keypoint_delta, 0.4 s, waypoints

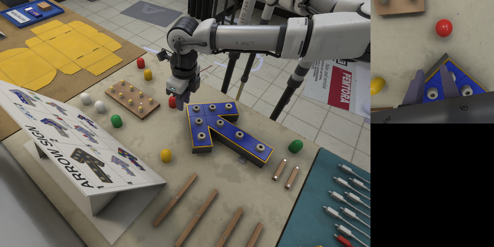R 10 467 432, 1 100 0, 50 -1 87, 27. Base. Camera 548, 3 80 60, 100 -4 0

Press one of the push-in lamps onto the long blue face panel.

R394518556503501498494501503
